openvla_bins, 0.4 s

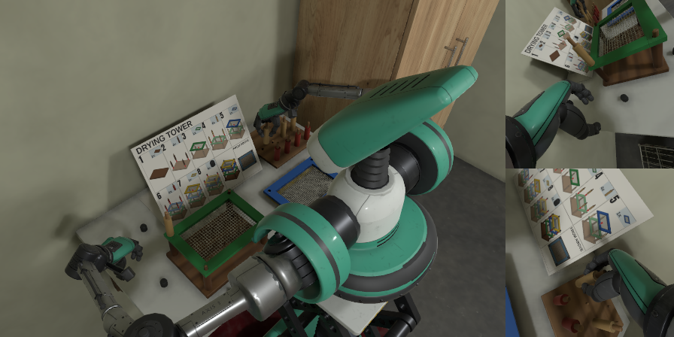R 52 -129 1551, -3 70 71, -99 -13 9, 15, tips 15 33 124, 23 62 125, 6 63 125, -10 40 59, -21 40 53. L -336 267 1156, -2 66 75, -34 70 -62, 47, tips 14 -16 124, 23 -78 125, 6 -78 125, -10 -40 66, -22 -39 59. Base. Camera 1139, 2 -70 -71

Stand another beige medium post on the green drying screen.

100 157 64 128 128 128 1 128 130 127 128 127 128 128 127 128 128 128 128 128 129 127 128 128 128 128 128 128 127 128 128 128 128 128 128 128 128 128 128 128 128 128 128 128 128 128 128
